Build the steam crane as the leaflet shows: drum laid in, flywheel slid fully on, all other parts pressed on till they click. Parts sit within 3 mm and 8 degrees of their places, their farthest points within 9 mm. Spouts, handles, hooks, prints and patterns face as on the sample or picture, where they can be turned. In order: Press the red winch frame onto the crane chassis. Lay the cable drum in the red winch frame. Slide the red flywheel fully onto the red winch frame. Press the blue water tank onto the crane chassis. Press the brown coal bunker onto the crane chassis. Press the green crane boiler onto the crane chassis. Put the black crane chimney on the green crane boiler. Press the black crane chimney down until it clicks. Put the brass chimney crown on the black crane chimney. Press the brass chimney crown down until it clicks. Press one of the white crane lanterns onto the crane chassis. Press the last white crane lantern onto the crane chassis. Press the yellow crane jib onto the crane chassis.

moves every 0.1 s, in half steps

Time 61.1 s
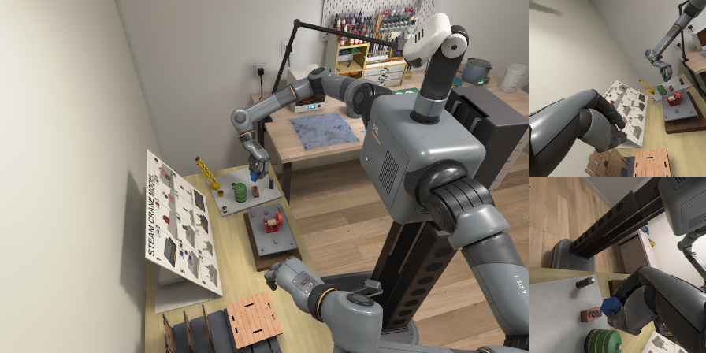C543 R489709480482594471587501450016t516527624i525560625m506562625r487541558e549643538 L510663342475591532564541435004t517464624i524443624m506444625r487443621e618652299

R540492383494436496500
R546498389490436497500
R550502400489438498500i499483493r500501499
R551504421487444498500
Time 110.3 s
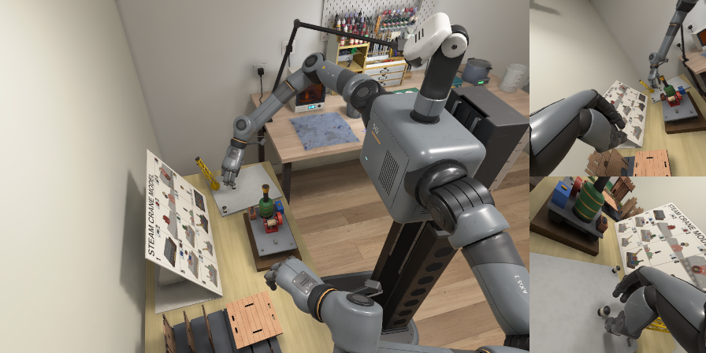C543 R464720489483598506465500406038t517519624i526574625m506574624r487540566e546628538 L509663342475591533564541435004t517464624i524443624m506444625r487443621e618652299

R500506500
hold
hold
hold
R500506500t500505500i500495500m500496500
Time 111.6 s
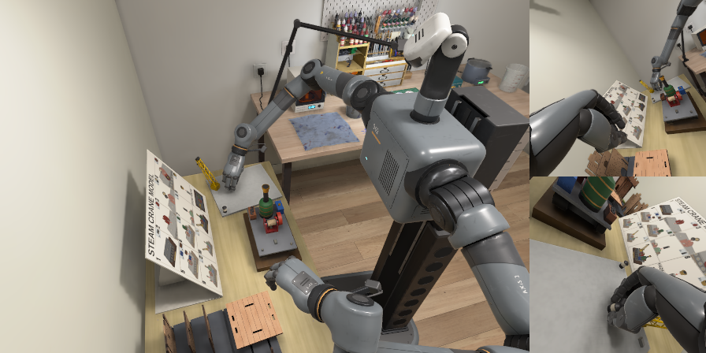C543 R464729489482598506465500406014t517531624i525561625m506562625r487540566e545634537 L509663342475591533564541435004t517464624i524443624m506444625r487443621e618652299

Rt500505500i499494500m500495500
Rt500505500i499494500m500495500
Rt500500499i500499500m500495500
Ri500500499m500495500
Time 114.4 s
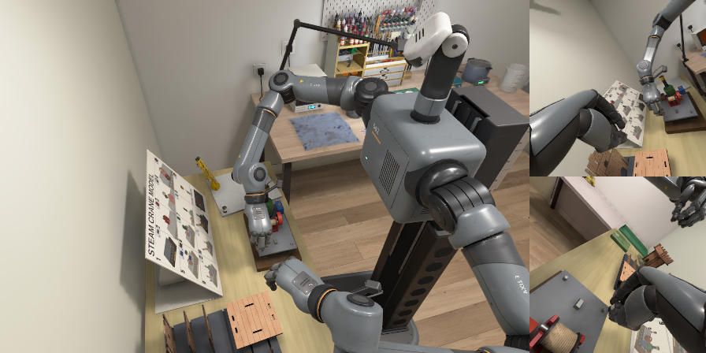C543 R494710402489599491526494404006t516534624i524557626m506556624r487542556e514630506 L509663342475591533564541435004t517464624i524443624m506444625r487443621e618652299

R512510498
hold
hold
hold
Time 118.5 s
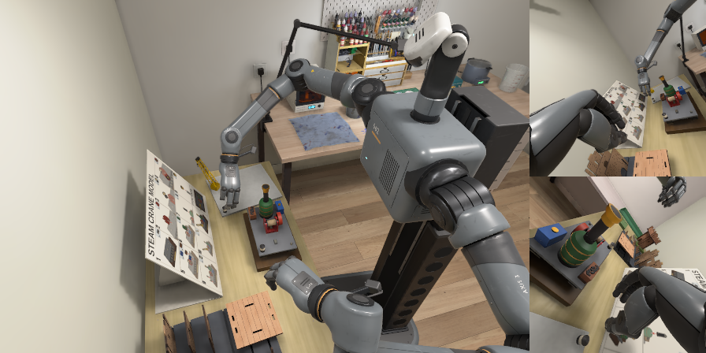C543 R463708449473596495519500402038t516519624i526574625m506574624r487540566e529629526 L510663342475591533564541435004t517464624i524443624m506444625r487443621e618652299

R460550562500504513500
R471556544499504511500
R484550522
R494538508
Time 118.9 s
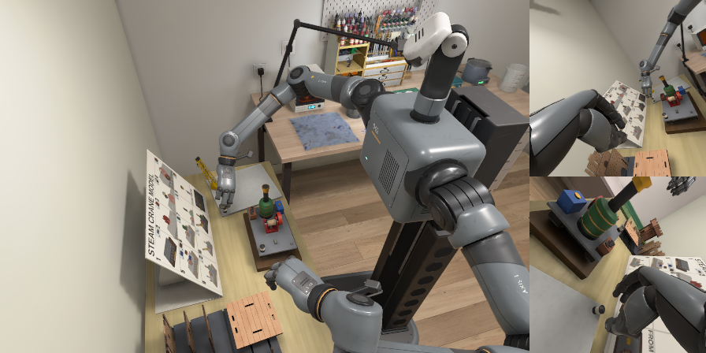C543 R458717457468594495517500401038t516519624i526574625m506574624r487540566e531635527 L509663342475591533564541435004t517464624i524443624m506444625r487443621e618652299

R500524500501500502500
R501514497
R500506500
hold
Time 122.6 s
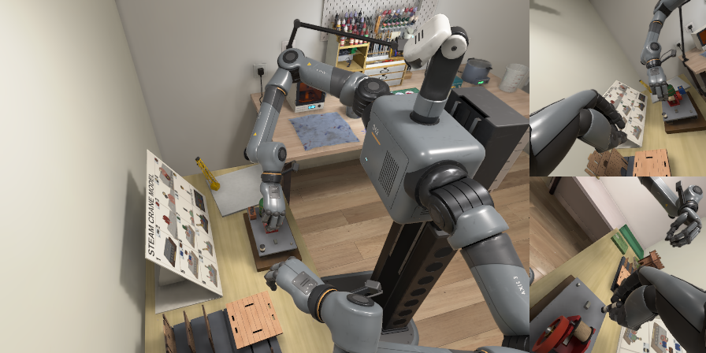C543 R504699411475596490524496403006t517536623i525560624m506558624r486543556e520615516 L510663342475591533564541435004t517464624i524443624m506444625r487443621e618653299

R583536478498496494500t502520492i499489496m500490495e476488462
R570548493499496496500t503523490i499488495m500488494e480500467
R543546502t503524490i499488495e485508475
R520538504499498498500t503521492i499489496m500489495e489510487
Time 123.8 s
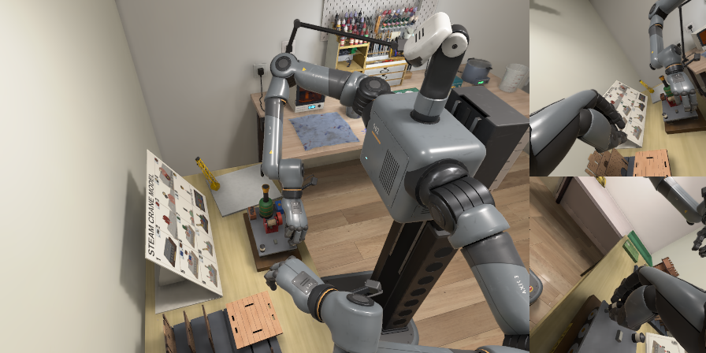C543 R519712409479597490527495404006t516537623i525560624m506558624r486543556e515616508 L510663342475591533564541435004t517464624i524443624m506444625r487443621e618653299

R498514501
R498514501502500499500
R501514502
R501514502
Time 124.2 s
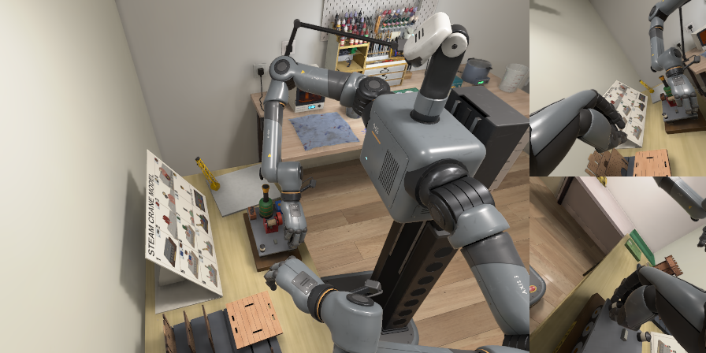C543 R519715409480598491527496404006t516537623i525560624m506558624r486543556e514618507 L509663342475591533564541435004t517464624i524443624m506444625r487443621e618653299

R500516500
R500518500
R500524500t502519493i499490497m500491496
R500526500t503522492i499489497m500490496
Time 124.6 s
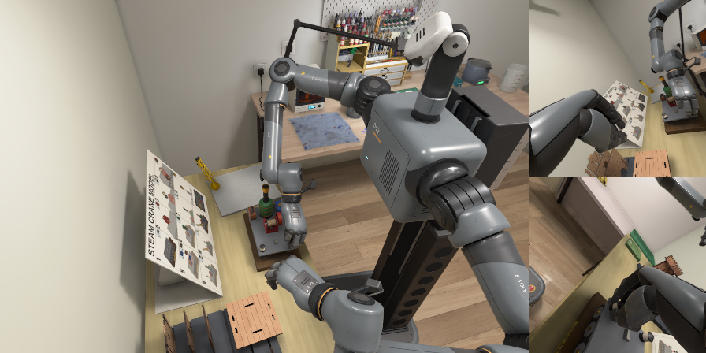C543 R519717409480597490527496404006t515536623i525559624m506557623r486543556e514619506 L510662342475591532564541435004t517464624i524443624m506444625r487443621e618652299

R501526502t505526489i499489496m500489495
hold
hold
R501516502t503514496i500495498m500495498
R501508502t500500501i500500501m500500501
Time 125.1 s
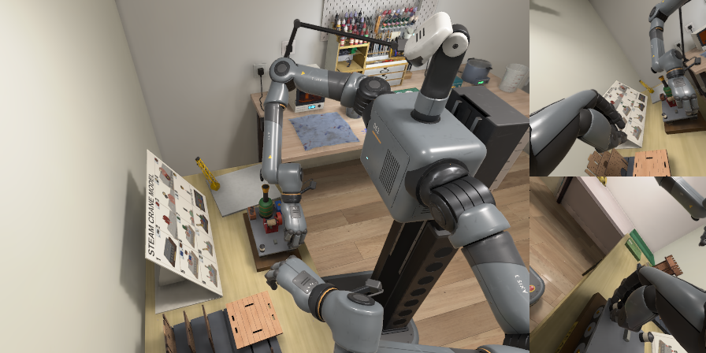C543 R519717409480597490527496404006t515535623i525559623m506557623r486543556e514619506 L510663342475591533564541435004t517464624i524443624m506444625r487443621e618653300

R501504502t500499500i500501500m500501500
R501502502t500498500i500501500m500501500e498494494
Rt500498499i500502499m500502499e498496494
R501500502t500498500i500502500m500502500
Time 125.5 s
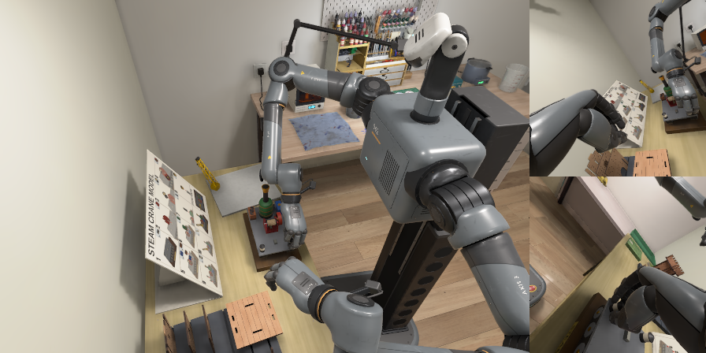C543 R519717409480598491527496404011t514532623i525561623m506559623r486543556e514618506 L510663341475591533564541435004t517464624i524443624m506444625r487443621e618653299

R501498502t501491500i501510501m500510501r500499504
R501494502t502486501i502517501m500518501r500499505
R498486501t502485500i502517500m500519500r500499505
R496474499t501490500i501509500m500511500r500499505
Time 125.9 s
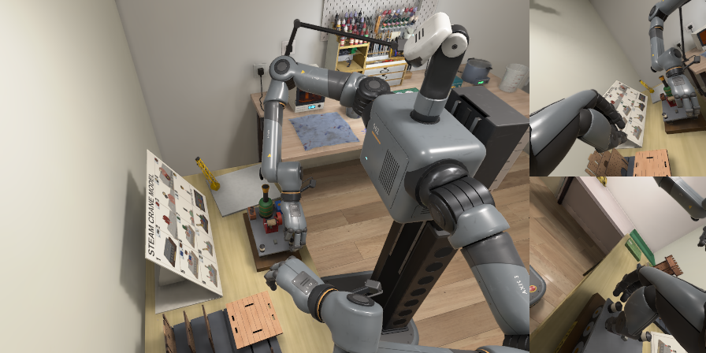C543 R518714409480598491527496404044t516518624i526578624m506578624r487541562e514618507 L510663342475591533564541435004t517464624i524443624m506444625r487443621e618653299

R489454498m500503500r500499505
R477436501r500499504
R454426514502496499500
R431430528503490501500
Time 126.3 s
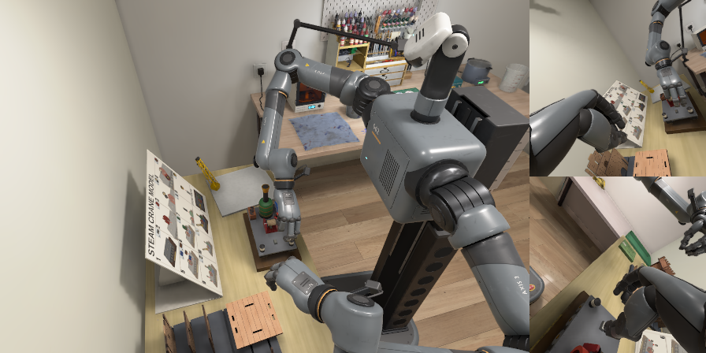C543 R511701411480598491529497404048t516514623i526579624m506579624r487540566e519615513 L510663341475591533564541435004t517464624i524443624m506444625r487443621e618653299

R419446543507476502500
R413460555509462501500
R411472562511448501500
R411480569513440502500
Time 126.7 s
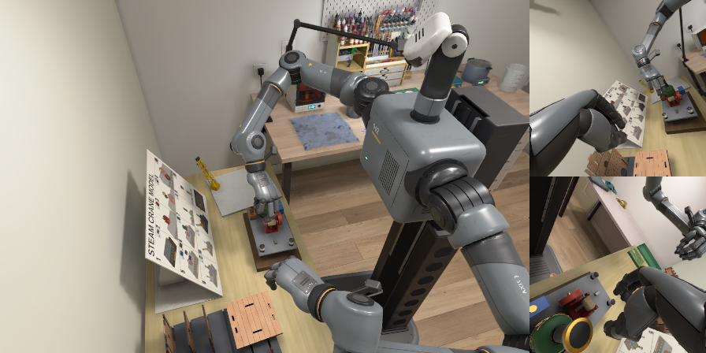C543 R495693421482598492552503415048t516514623i526579624m506579624r487540566e522618519 L509663342475591533564541435004t517464624i524443624m506444625r487443621e618653299

R416486569515438501500
R420490570515438501500
R425494570515438501500
R427500572515436501500
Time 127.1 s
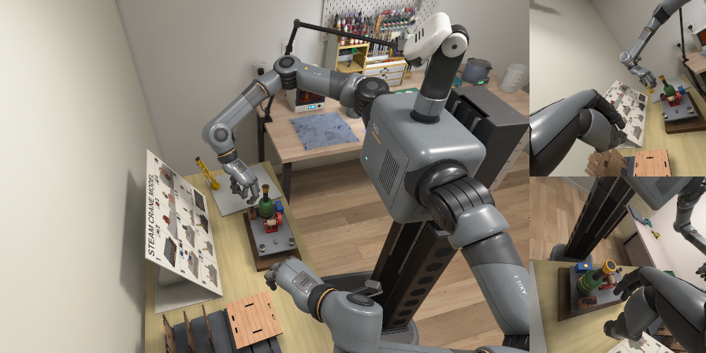C543 R479690437485599493584509447048t516514623i526579624m506579624r487540566e517620512 L509663342475591533564541435004t517464624i524443624m506444625r487443621e618653299

R432504572515436501500
R434506571515436501500
R436508571515436501500
R439512570515436501500
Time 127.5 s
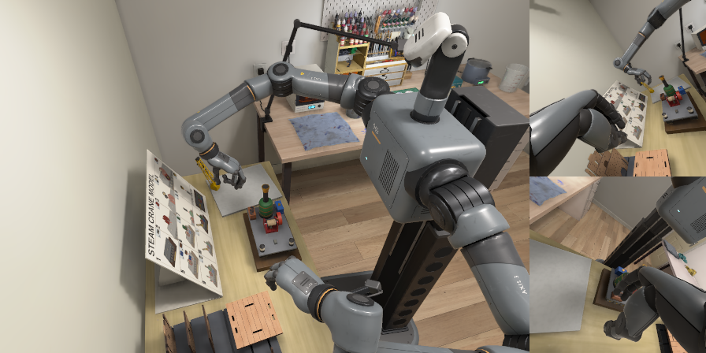C543 R463691454488599495599512498048t516514623i526579624m506579624r487540566e512621502 L509663342475591532564541435004t517464624i524443624m506444625r487443621e618653299

R444514570515436501500
R446518569513436502500
R450522570513436502500
R452524569513436500500
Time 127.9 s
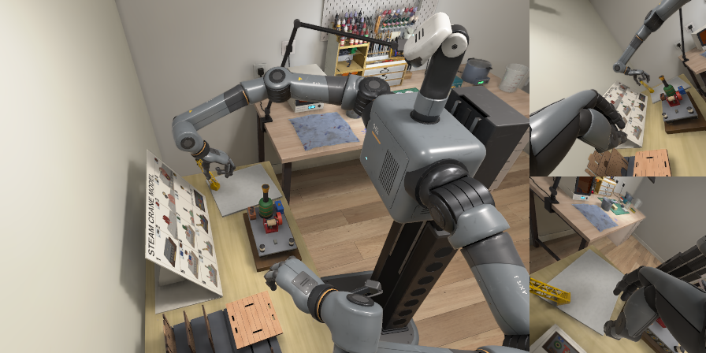C543 R452695468491600497589510544048t516514623i526579624m506579624r487540566e509621493 L509663342475591532564541435004t517464624i524443624m506444625r487443621e618653299

R456528568513436500500
R461534566513436500500
R465544565512434498500
R473556562510436499500
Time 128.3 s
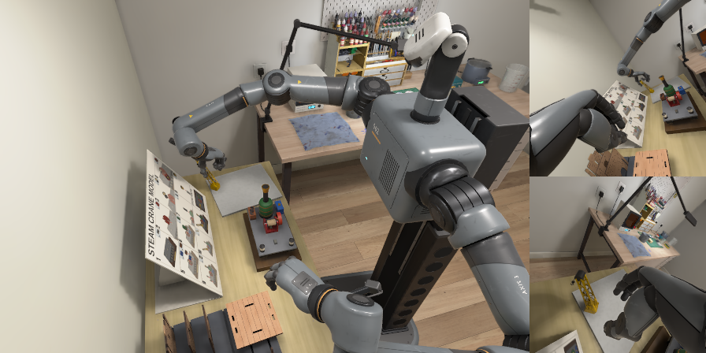C543 R445703482494600500560504580048t516514623i526579624m506579624r487540566e508623491 L510663342475591533564541435004t517464624i524443624m506444625r487443621e618653299

R482572553508448499500
R493578541506462500500
R497566522504480501500
R499548509
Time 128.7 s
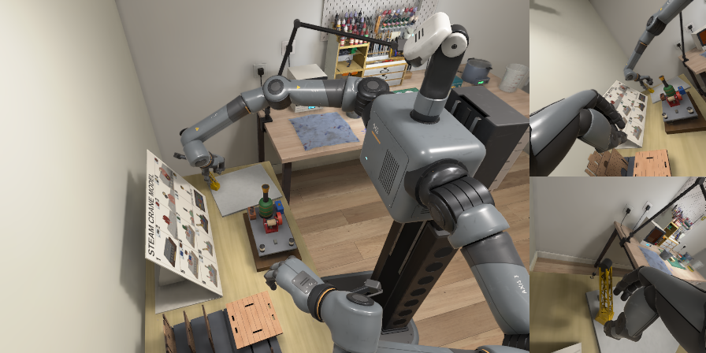C543 R443716489495600502541500591048t516514623i526579624m506579624r487540566e509628492 L509663342475591533564541435004t517464624i524443624m506444625r487443621e618653299

R501530502
R502516499
R501506502
hold
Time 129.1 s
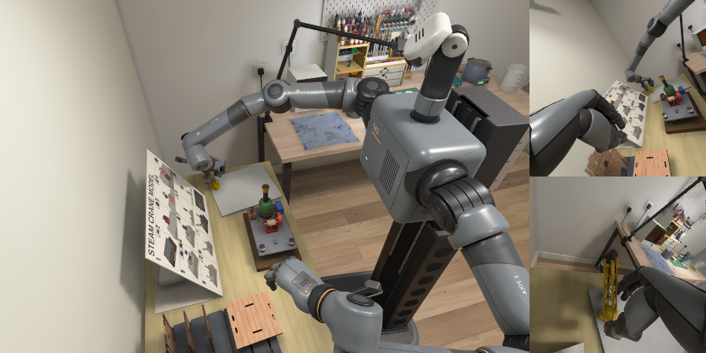C543 R444721489494600502540500592048t516514623i526579624m506579624r487540566e509631491 L509663342475591533564541435004t517464624i524443624m506444625r487443621e618653299

hold
hold
R499508498t501505500i500495500m500496500
R501518497
R502530499t500505500i500495500m500496500
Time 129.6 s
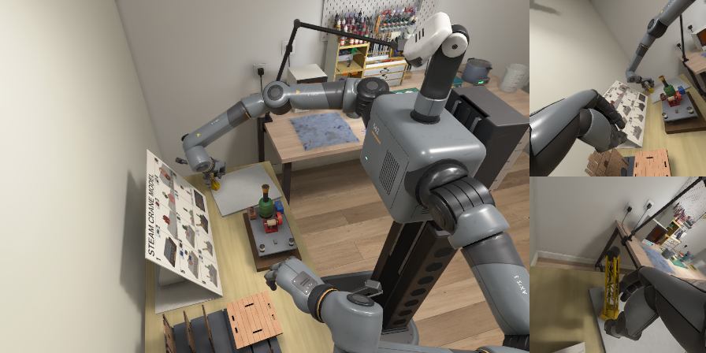C543 R444722489494600502540500592041t517518623i526576624m506576624r487540566e509632490 L510663342475591533564541435004t517464624i524443624m506444625r487443621e618653299

R500534500501500502500t500504500i500496500m500496500
R502530499t500504500i500496500m500496500
R502522499t500504500i500496500m500496500
R501512502t500504500i500496500m500496500
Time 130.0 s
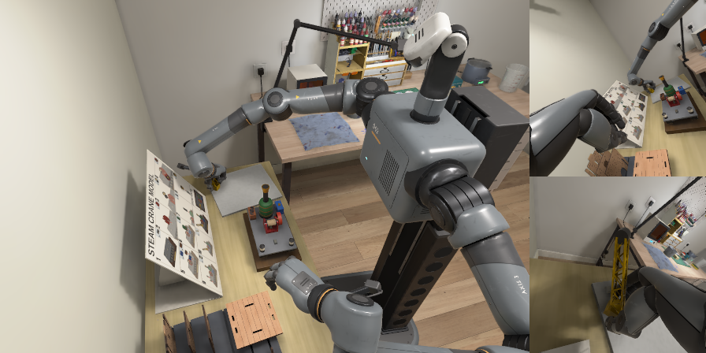C543 R444729489494600503540500592032t517522624i526571624m506571624r487540566e509637488 L509663342475591533564541435004t517464624i524443624m506444625r487443621e618653299

Rt500504500i500496500m500496500
Rt500504500i500496500m500496500
Rt500504500i500496500m500496500
Rt500499500i500501500m500496500
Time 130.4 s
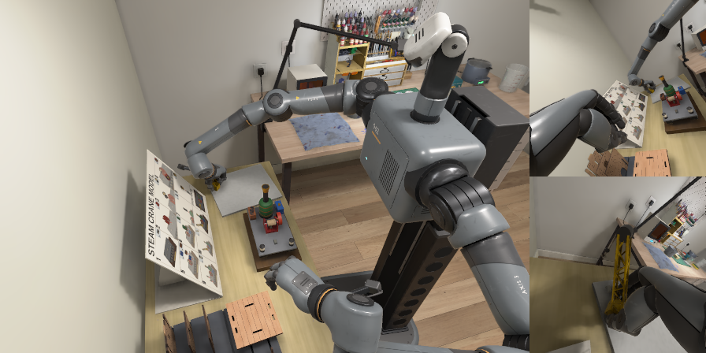C543 R444729489493600503540500592024t517526624i525567625m506567624r487540566e509637488 L509663342475591533564541435004t517464624i524443624m506444625r487443621e618653299

Rt500505499i500498500m500499500
Rt501516496i499493498m500495498r500500498
Rt502526492i499488497m500491496r500500497
R500496500t503526491i499487496m500488495
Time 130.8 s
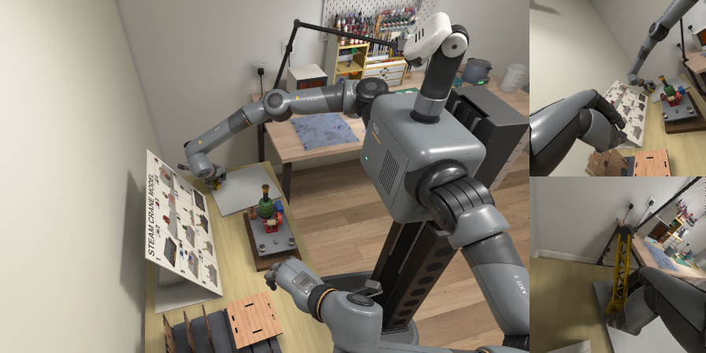C543 R444729489493600503540500592021t516528623i525566625m506566624r487540565e509637488 L509663342475591533564541435004t517464624i524443624m506444625r487443621e618653299

R500492500t503526491i499485496m500487495r500500497
R500486500r500500497
R499480498r500500497
R498458494500498500500t504526491r500500497
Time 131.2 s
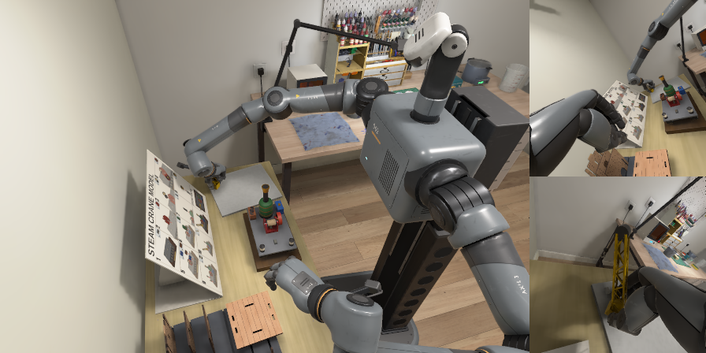C543 R444727489493600503540500592021t516528623i525565625m506566624r487540561e509635489 L509663342475591533564541435004t517464624i524443624m506444625r487443621e618653299

R497436484500492500500
R502418461501478497500r500501497e498426513
R509414440501460497500
R522424423501448497500
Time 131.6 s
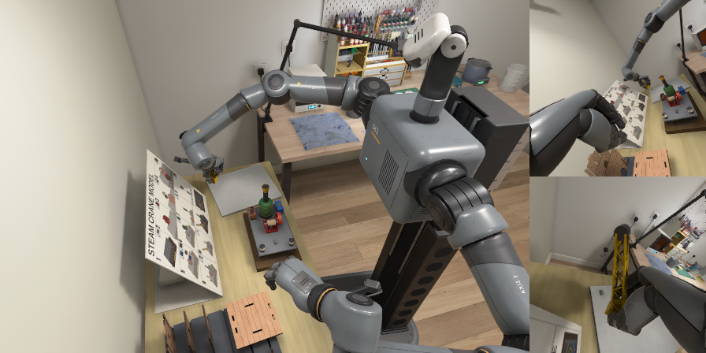C543 R444711481494600502524500597021t516528623i525565625m506566624r487541557e508621492 L509663342475591533564541435004t517464624i524443624m506444625r487443621e618653299

R533440412501442497500r500501499
R545456409501438496500
R551466408501438496500
R555474407501440497500
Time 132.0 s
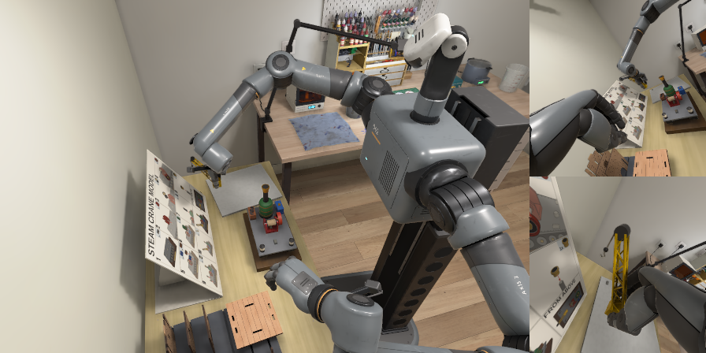C543 R451701465495600501485499599021t516528623i525565625m506566624r487542557e510608493 L509663342475591533564541435004t517464624i524443624m506444625r487443621e618653299

R559480406499440498500
R564486408499438498500
R567490411499438498500
R570492415499440498500
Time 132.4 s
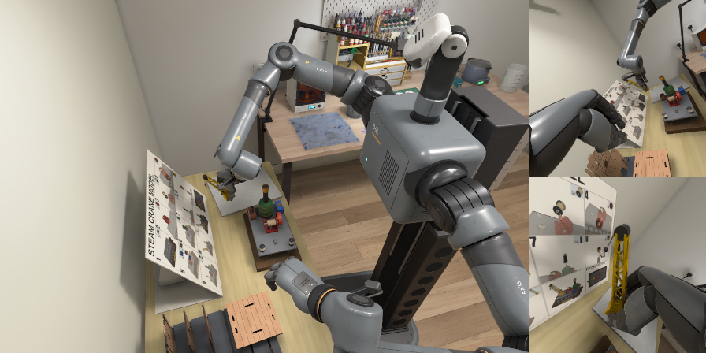C543 R464697445496600499443498582021t516528623i525565625m506566624r487542557e511601491 L509663342475591533564541435004t517464624i524443624m506444625r487443621e618653299

R571496416497438499500
R572502420498438501500e500478477
R573504424498440501500
R575510430500440500500
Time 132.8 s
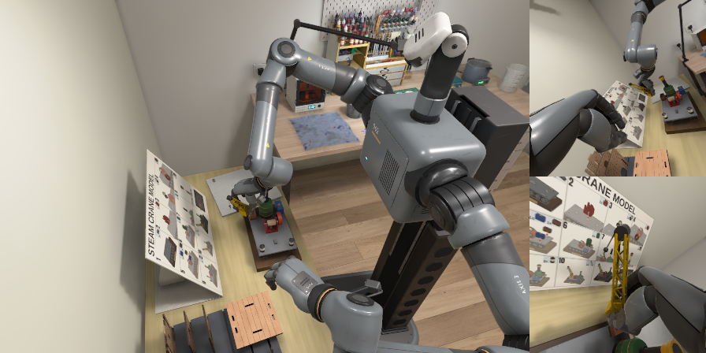C543 R482697425497600497410499543021t516528623i525565625m506566624r487542557e512597486 L509663342475591533564541435004t517464624i524443624m506444625r487443621e618652299

R573514435498438501500
R572520446498438501500
R571526454498440501500
R561534468498448501500
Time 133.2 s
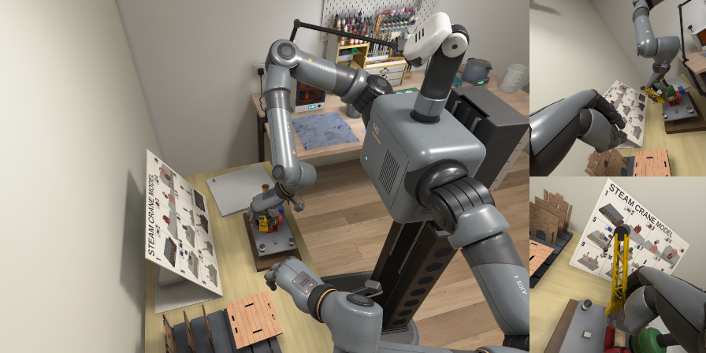C543 R497701413498600495400498498021t516528623i525565625m506566624r487542557e511597481 L509663342475591533564541435004t517464624i524443624m506444625r487443621e618653299

R550540481498456501500
R533540493498470501500
R517534500498484501500
R505524502
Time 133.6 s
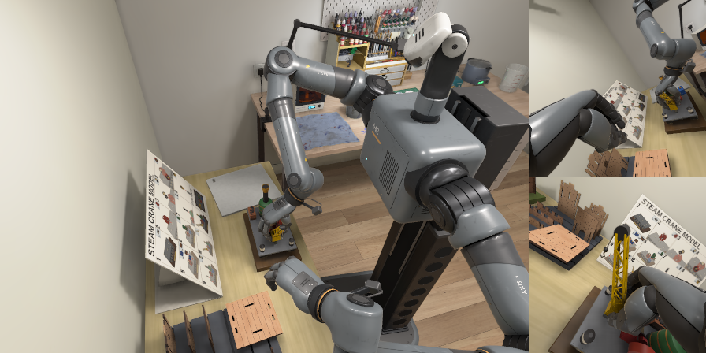C543 R505709410498600494403497476021t516528623i525565625m506566624r487542557e509601479 L509663342475591533564541435004t517464624i524443624m506444625r487443621e618653299

R503516501500500500500
hold
hold
hold
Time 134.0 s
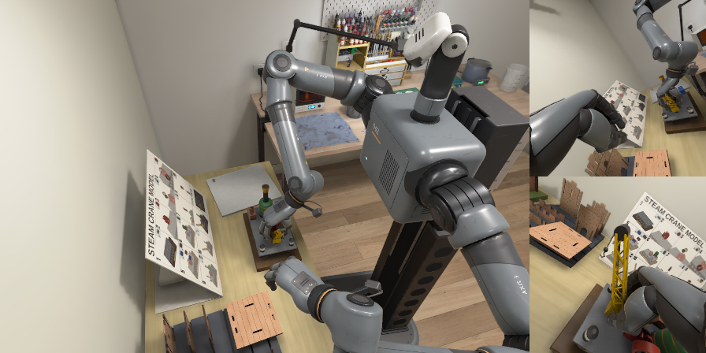C543 R505712410498600494403497475021t516528623i525565625m506566624r487542557e509603479 L509663342475591533564541435004t517464624i524443624m506444625r487443621e618653299

hold
hold
R498504501497500497500
R498510501494498496500
R499512503
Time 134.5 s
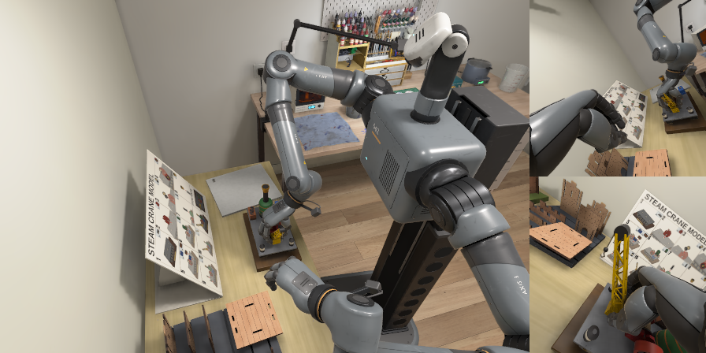C543 R505713410500600492403498474021t516528623i525565625m506566624r487542557e509603480 L510663342475591533564541435004t517464624i524443624m506444625r487443621e618653299

R498512501497500499500t505526491i499486495r500501500
R500514500
R500516500
R500518500
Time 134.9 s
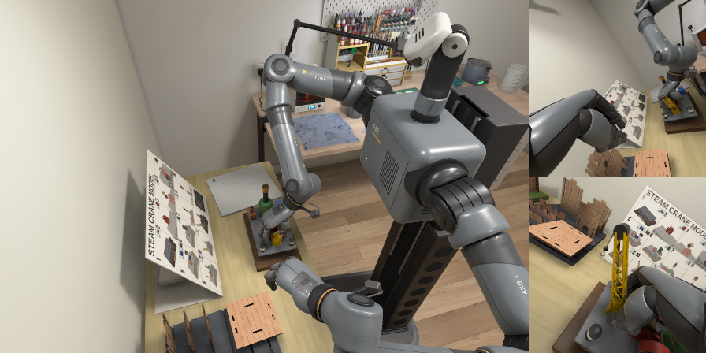C543 R505716410501600491403498474020t517528624i525565624m506565624r486543557e508606480 L510663342475591533564541435004t517464624i524443624m506444625r487443621e618653299

R500520500
R501528502
R501532502t502527490i499487496
R501532502
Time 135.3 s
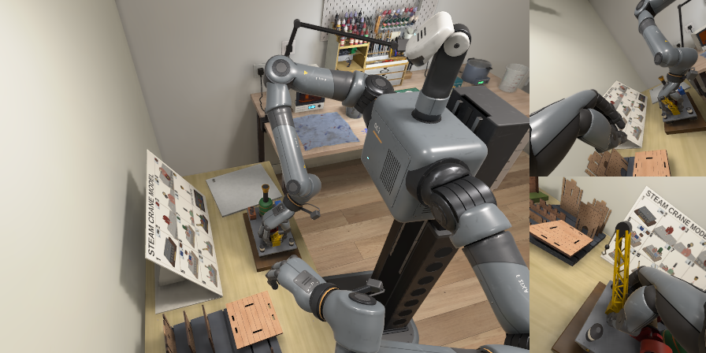C543 R505717410500600490403497474020t517527623i525565624m506564623r486543557e508607480 L510662342474591532564541435004t517464624i524443624m506444625r487443621e618652300

R501532502
hold
hold
R503520501t501514497i499493499m500495499 Lt500505500i501494500m500494500r500494500
R503510501t500500501i500499500m500499500 Lt500511500i501489500m500489500r499492500
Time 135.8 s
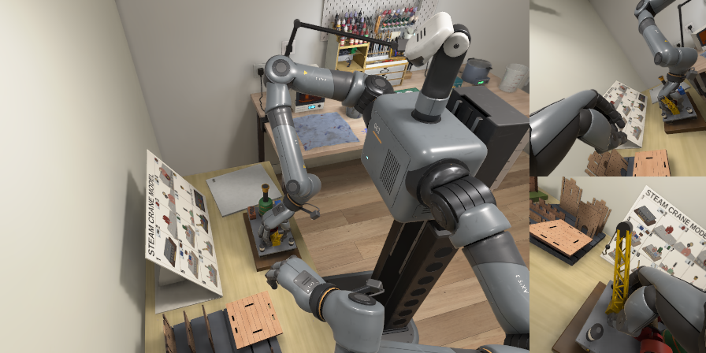C543 R505717410500600490403498475021t517527623i525565625m506565623r486543557e508607480 L510663342475591532564541435009t517466624i525440624m506440625r486440621e618653300

R502506499t500499500i500501500m500501500 Lt500515500i501485501m500486500r499487500
R502502499t500499500i500501500m500501500 Lm500489500r499491500
R503500501t500499500i500502500m500502500 Li501494500r499493500
R503498501t500498500i500502500m500502500 Lt500502500
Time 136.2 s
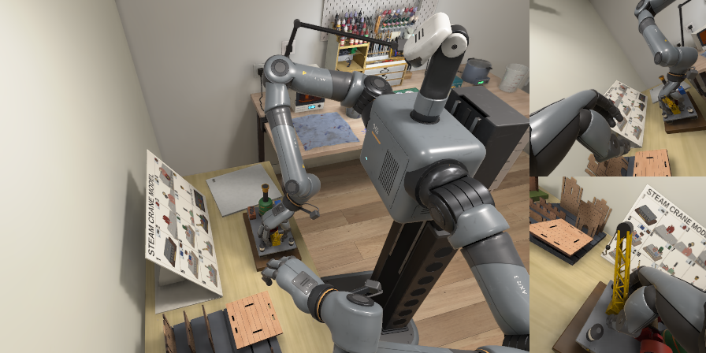C543 R505717410501600491403498474026t516525623i525568625m506567623r486543557e508607480 L510663342475591533564541435035t517479624i526428625m506427625r485428621e618653299

R502498499t500496500i501505500m500505501r500499504
R499494498i501506500m500506501r500499505
R500486500i500504500m500504501r500499505e504482499
R500474500i500501500r500499505
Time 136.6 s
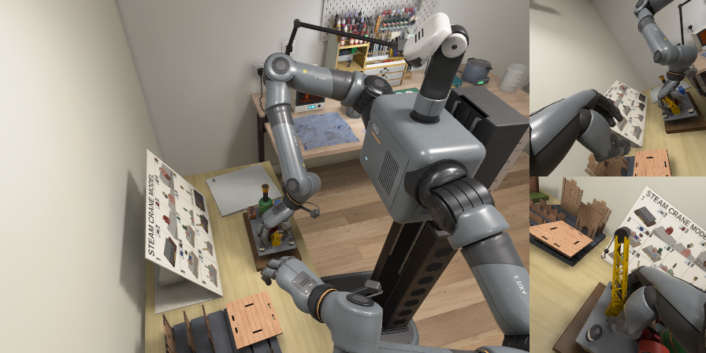C543 R505715410501600491403498474035t516521623i526573625m506573624r487542562e508605480 L509663342475591533564541435036t517479624i526427625m506427625r485427621e618653299

R500452500r500499504
R500432500r500499504
R499412503
R500398500
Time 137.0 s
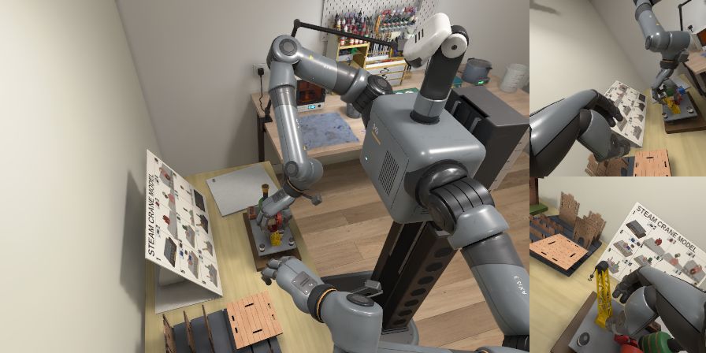C543 R505698410500600491403498474035t516521623i526573625m506573624r487540566e512594484 L509663342475591533564541435036t517479624i526427625m506427625r485427621e618653299

R500390500
R500390500
R500392500
R500394500e551450544
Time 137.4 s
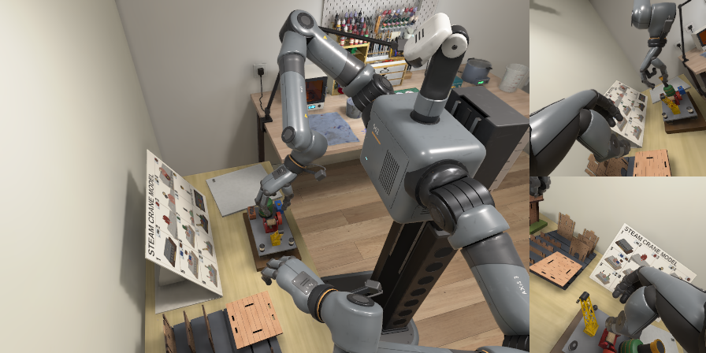C543 R505675410500600491403498474035t516521623i526573625m506573624r487540567e522580494 L509663342475591533564541435036t517479624i526427625m506427625r485427621e618653299

R500406500e547460537
R500426500
R497462499
hold
